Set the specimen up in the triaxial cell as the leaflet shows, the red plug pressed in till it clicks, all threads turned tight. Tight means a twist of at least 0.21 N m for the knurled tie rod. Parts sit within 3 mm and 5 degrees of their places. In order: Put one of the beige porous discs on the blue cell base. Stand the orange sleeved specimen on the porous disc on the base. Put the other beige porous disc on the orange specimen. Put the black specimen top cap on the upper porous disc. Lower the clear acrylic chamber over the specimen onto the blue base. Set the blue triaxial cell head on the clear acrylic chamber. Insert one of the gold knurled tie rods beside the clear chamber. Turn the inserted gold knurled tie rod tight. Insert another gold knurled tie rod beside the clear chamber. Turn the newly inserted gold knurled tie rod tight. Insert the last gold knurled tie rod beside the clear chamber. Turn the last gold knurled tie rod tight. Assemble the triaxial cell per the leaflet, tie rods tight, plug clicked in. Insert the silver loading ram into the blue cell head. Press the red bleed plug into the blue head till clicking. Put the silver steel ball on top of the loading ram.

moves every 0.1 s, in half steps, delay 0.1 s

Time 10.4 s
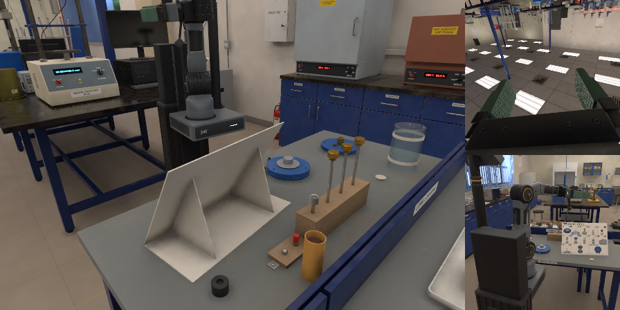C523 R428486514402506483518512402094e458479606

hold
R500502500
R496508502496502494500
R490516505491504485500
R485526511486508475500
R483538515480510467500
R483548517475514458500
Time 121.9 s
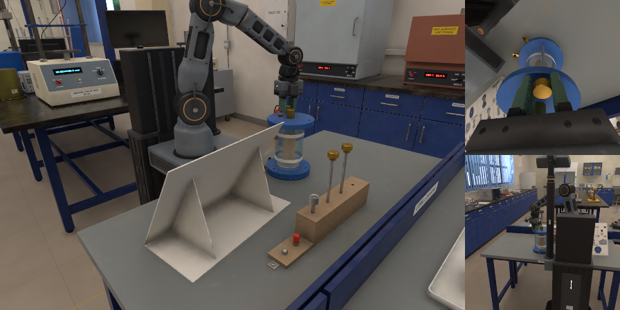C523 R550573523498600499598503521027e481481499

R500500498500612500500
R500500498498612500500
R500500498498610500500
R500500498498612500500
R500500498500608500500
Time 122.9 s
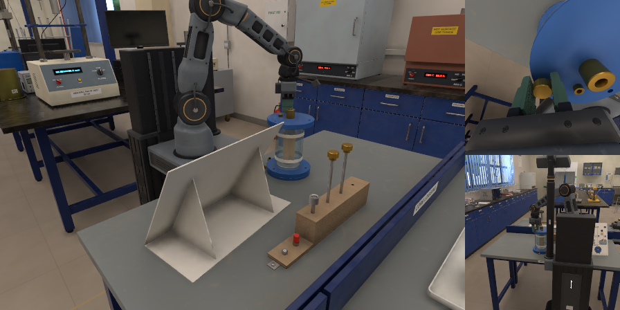C523 R550573523498600499477499403027e481481499

R500500496498610502500
R500500496500610502500
R500500496500610500500
R500500496498610500500
R498500496498610502500
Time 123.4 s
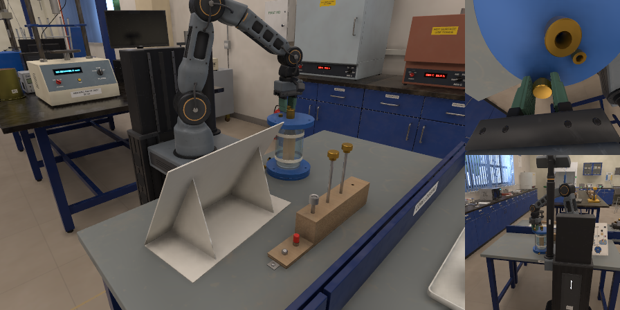C523 R550573523498600499405498468027e481481499

R498500496500610502500
R498500496500608502510
R498500496500610502509
R498500496500602502500
R498500496500566502500
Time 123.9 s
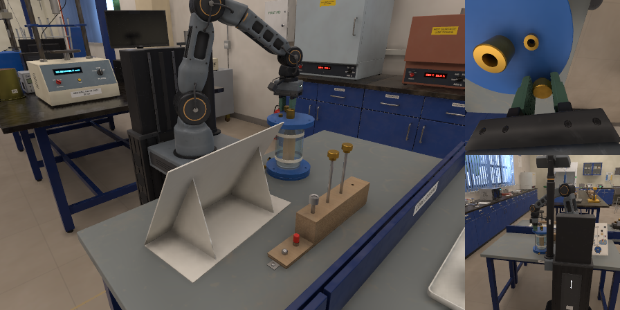C523 R550573523498600499417499555027e481481499

hold
R500500500
hold
hold
hold
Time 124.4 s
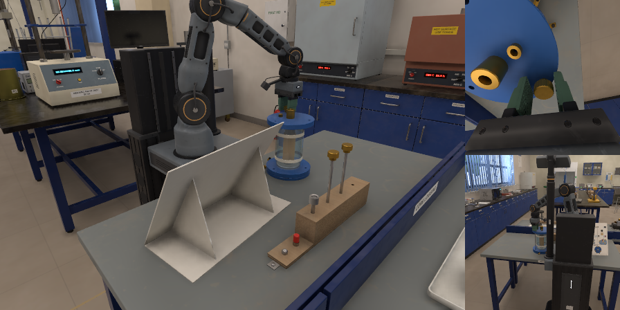C523 R550573523497600499444499583036e481481499

R500500500500454500500
R500500500500410500500
R500500500500390500500
R500500500500390500500
R500500500500388500500
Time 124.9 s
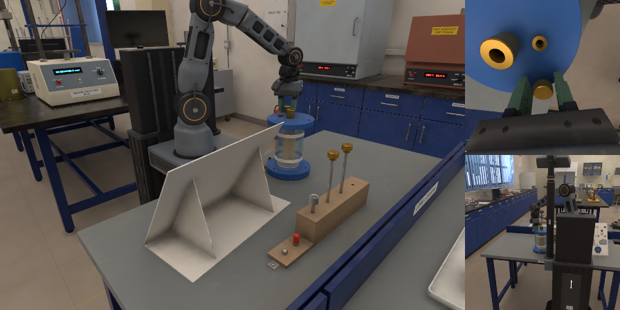C523 R550573523497600499406498534036e481481499

R500500500500388500500
R500500500502390500500
R500498500502388500500
R500498500500388500500
R500500500500388500500
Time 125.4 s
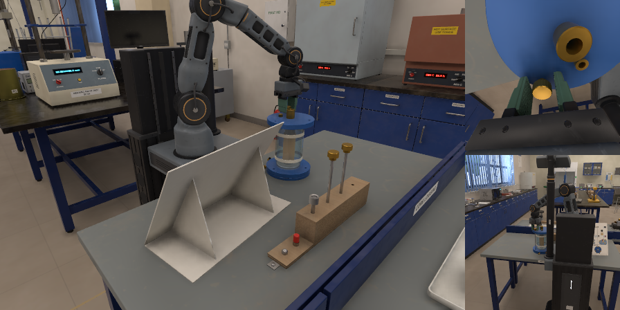C523 R550573523498600499422498437036e481481499

R500500500500388500500
R500500500500390500500
R500500500500388500500
R500500500500388500500
R500500500500390500500
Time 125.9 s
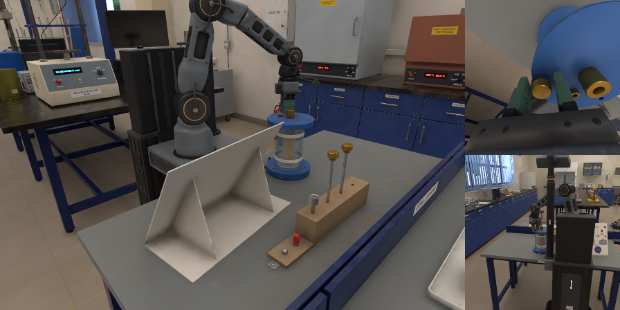C523 R550573523498600499514499401036e481481499

R500500500500390500500
R500500500500388500500
R500500500500390500500
R498500500500388500500
R498500500500388500500
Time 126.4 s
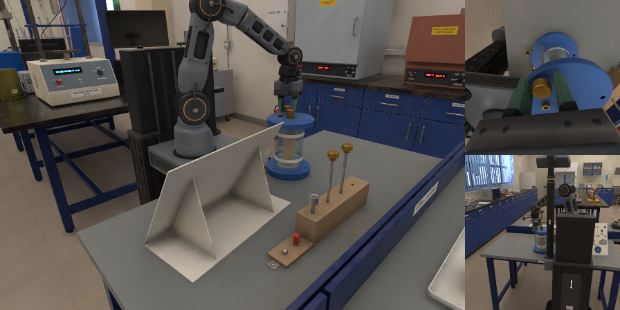C523 R550573523498600499592501461036e481481499

R500500500500390500500
R500500498500388500500
R500500498500388500500
R500500500500390500500
R500500500500388500500
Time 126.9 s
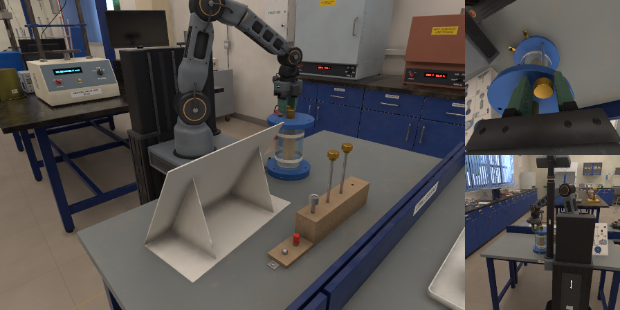C523 R550573523498600499587502550036e481481499

R500500500500386500487
R500500500500388500500
R500500500500396500500
R500500500500434500500
hold
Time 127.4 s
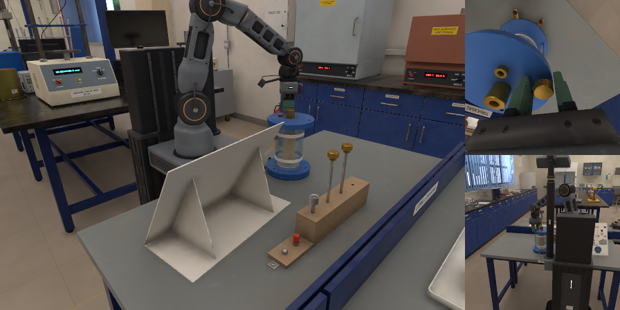C523 R550573523498600499497501600030e481481499

hold
R500498498500508500500
R500498498500546500494
R500498498500588500500
R500498498500610500500
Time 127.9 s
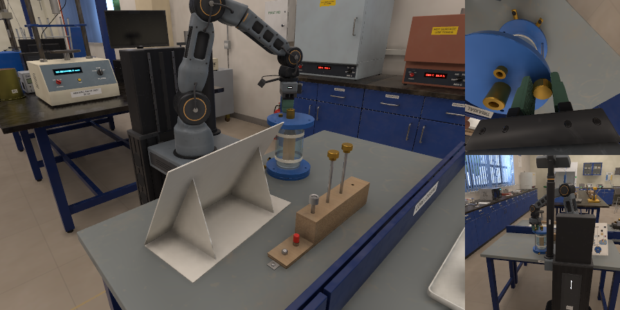C523 R550573523498600499515501599027e481481499

R500498498500612500500
R500498498500612500500
R500498498500614500500
R500498496500614500500
R500498496500614500500
